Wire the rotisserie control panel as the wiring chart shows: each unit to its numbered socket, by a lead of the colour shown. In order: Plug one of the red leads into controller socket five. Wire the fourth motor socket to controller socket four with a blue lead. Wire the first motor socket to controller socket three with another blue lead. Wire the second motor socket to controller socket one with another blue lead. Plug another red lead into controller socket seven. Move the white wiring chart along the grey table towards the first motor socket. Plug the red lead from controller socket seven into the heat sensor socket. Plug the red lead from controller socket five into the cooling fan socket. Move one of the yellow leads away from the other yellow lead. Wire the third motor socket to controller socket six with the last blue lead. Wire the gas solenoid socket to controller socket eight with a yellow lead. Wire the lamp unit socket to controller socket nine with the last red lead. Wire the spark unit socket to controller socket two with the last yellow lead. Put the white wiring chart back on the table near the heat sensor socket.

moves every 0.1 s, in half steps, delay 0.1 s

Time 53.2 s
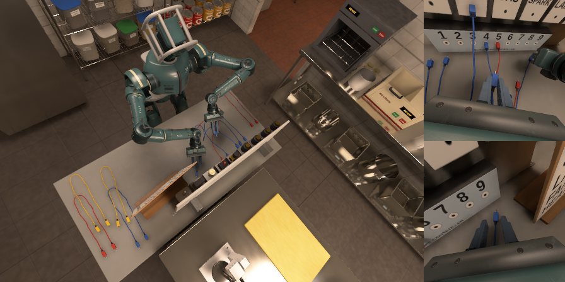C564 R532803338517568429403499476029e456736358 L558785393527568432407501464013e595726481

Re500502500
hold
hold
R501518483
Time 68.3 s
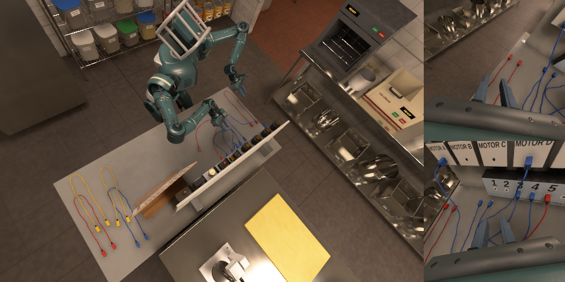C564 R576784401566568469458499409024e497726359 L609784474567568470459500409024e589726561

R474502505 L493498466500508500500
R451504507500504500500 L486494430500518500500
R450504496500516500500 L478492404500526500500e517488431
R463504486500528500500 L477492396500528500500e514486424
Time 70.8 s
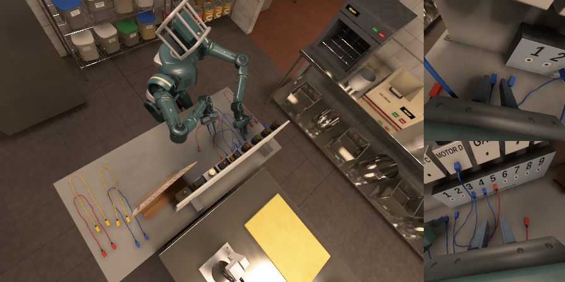C564 R555785391539568438416500447024e500728360 L615806403547568445424500435024e591743504

L507532492
L505528496
L501518497
hold
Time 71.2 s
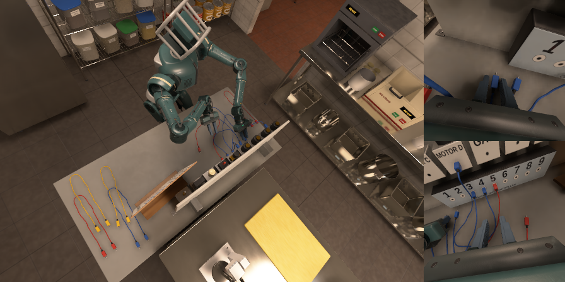C564 R555785391539568438416500446024e500728360 L617813401547568445424500435024e590748502

hold
L500502500500502500476
hold
hold
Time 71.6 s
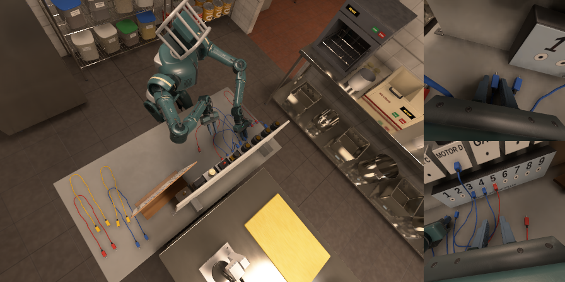C564 R555785391539568438416500446024e500728360 L617813401548568444424500435023e590749502

hold
hold
hold
L495476502e503476501
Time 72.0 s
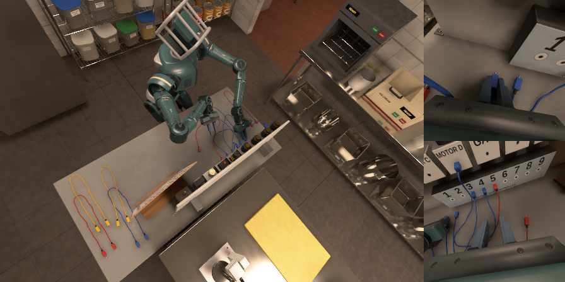C564 R555785391539568438416500446024e500728360 L617813401547568444424500435013e590749502

L489450509
L483434521
L476438533
L468440550
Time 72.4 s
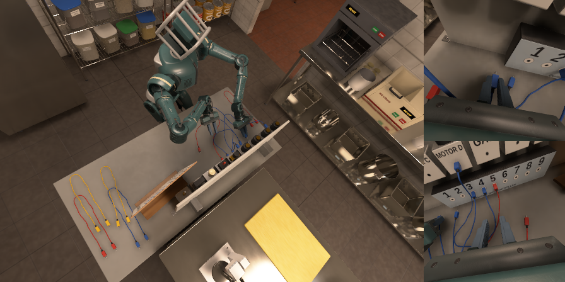C564 R555785391539568438416500446024e500728360 L614803404547568444424500436013e591742505

L460444567e513448562
L458446576
R504500505 L464450580
R523496521501504502500e538488520 L489458586
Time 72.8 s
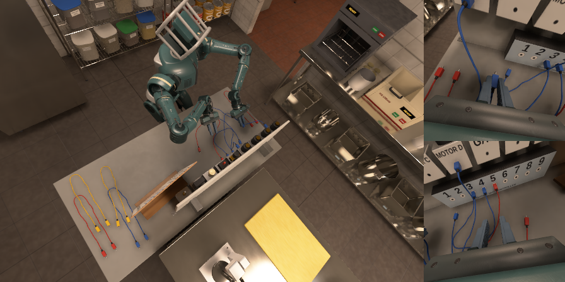C564 R555785391540568438416500446024e500728359 L605792418547568444424500436013e594732517

R546494538501506502500e568470544 L517470591
R566490553500508500500e585462562 L548486586
R575488563500508500500e588458577 L568498577
R577488564500510500500e582462584 L577504568
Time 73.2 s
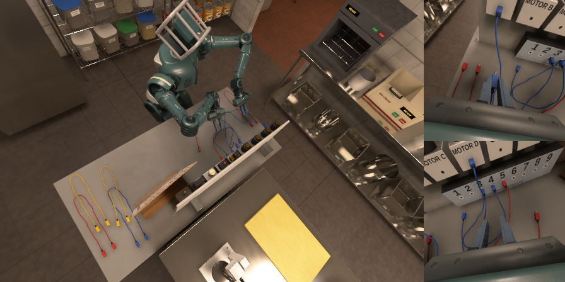C564 R565784399536568436413500451024e513723368 L611786436547568444424500436013e594728536

R579488563500510500500e574482581 L583508561
R584488554500510500500e563498570 L591512536
R587490537501508502500 L596518507
R587494498 L589522473
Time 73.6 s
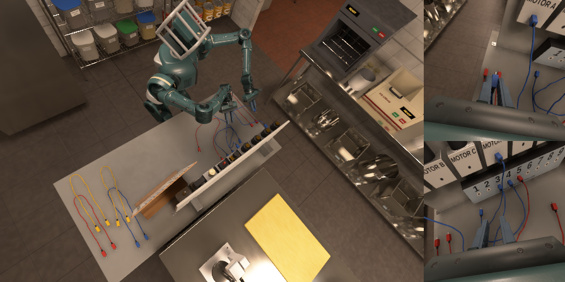C564 R583781412531568433409499458024e529718385 L629788446547568444424500436013e593729549

R584502462 L577522447502500499500e512512429
R575524442 L561516441e509510423
R563548441 L547512452e505512438
R543574454 L526508475
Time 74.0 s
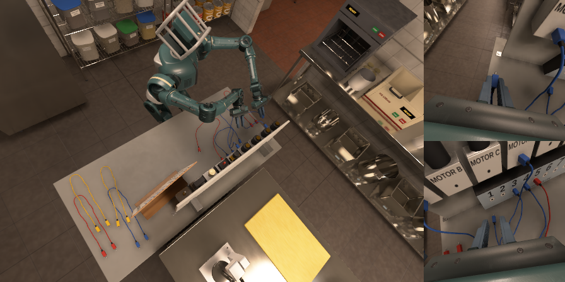C564 R600784404529569434409499459024e534722389 L645792437547569445423500436013e595732537

R525590469
R514586478 L499498498
R509566485
R505536491
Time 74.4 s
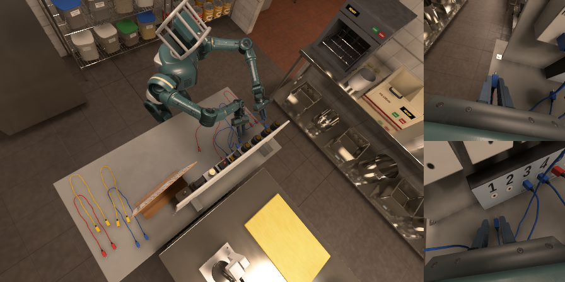C564 R605802398530568433409499458024e537735389 L647793435547568444424500436013e596733532

R501512497
hold
hold
R503520492499506498500
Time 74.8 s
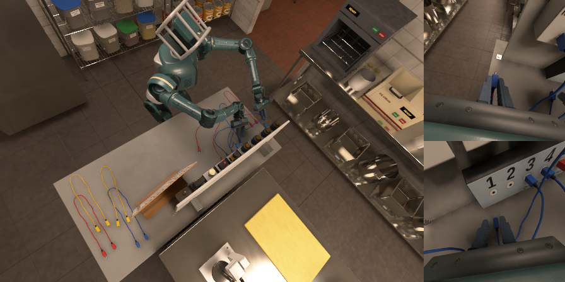C564 R605804398530568434409499458024e537736389 L647793435547568444424500436013e596733532

R507538486501510497500
R506540489
R504532494500504500500
R501528497
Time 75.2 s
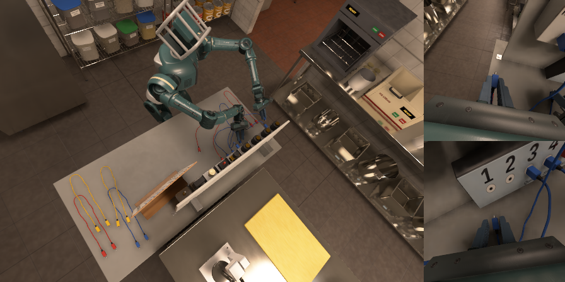C564 R606810396528568432407500463024e538740390 L647793435547568444424500436013e596733532

R501526497
R501516497
hold
hold
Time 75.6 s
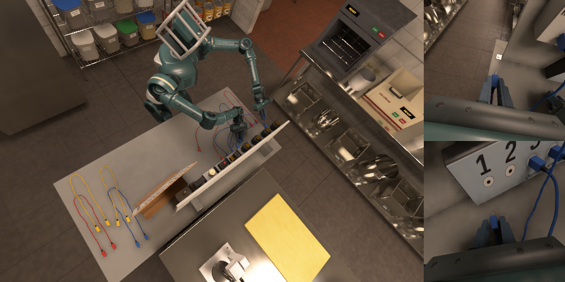C564 R606815395527568432407500463024e539744391 L646793435547568444424500436013e596733532

R500502500500500500476
hold
hold
hold
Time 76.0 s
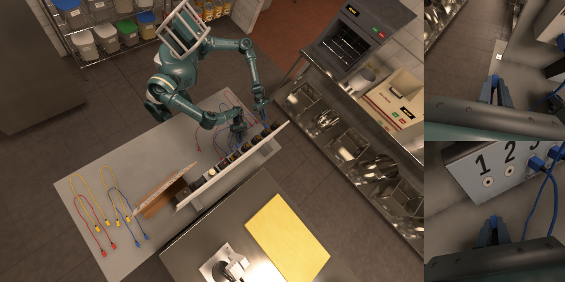C564 R606815395527568432407500463014e539744391 L646793435547568444424500436013e596733532

hold
hold
R500480504 L481492517
R498458510502498499500e496468495 L461484535
R495446509500496500500 L445476549
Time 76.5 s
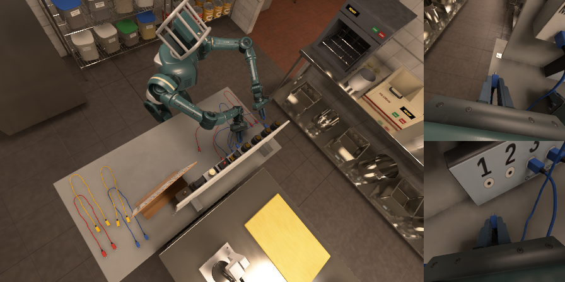C564 R606810396527568432407500463013e538741390 L643791438547568444424500435013e595731537

R492454501500492500500 L437474555
R493472494500484500500 L437466555e483474569
R496486486500476500500 L444454545
R498496481499472498500 L469440519500502500500
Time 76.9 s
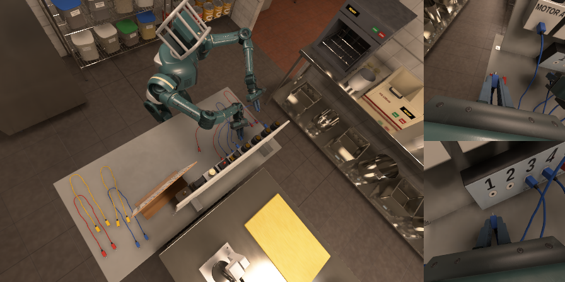C564 R605804396533568435411500455013e536736387 L631785448547568444424500435013e593728549

R497500479500470500500 L496436486
R497502484500474500500 L514456463501502502500
R497500488500482500500 L518484457
R499500494500490500500 L514498472498500501500
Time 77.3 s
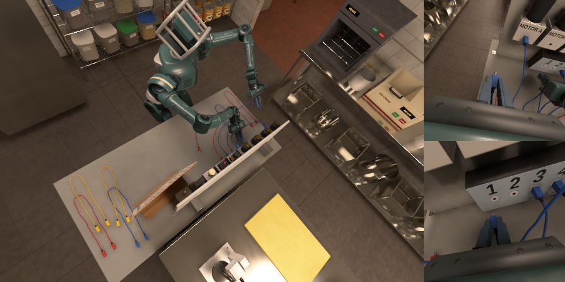C564 R604804392546568443421501438013e529734379 L630775445546569444423500436013e591722550

Re497492499
R500500500
hold
hold
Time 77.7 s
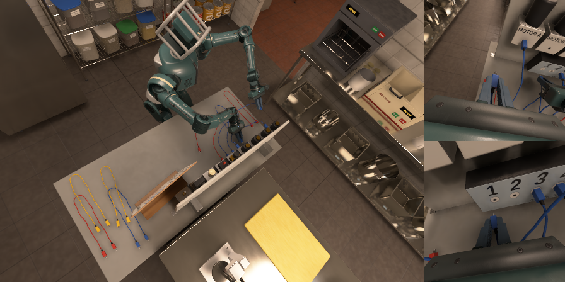C564 R604804392547568444423500436013e528733377 L632775443546568443423499436013e592723546

R501494488
R503488477
R505488473
R507492477
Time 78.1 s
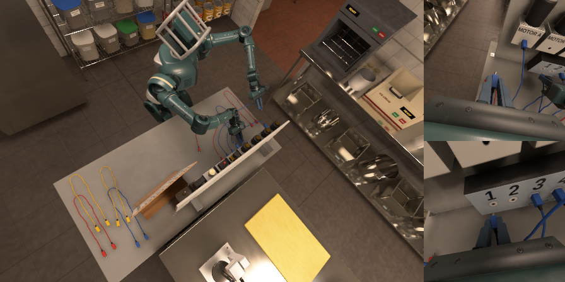C564 R605802389547568444423501436013e527732376 L632775443546568443423499436013e592723546

R509494481
R512498483
R514500483
R512500483
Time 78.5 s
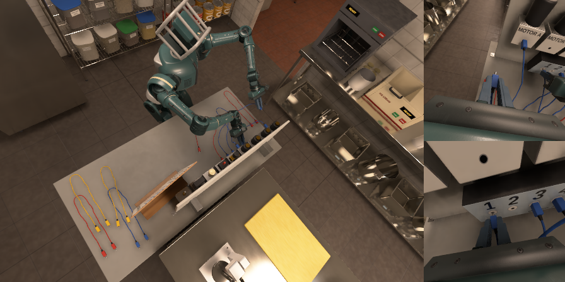C564 R607801385547568444423501436013e525732375 L632775443546568443423499436013e592723546

R515500480
R518500476
hold
R510500484
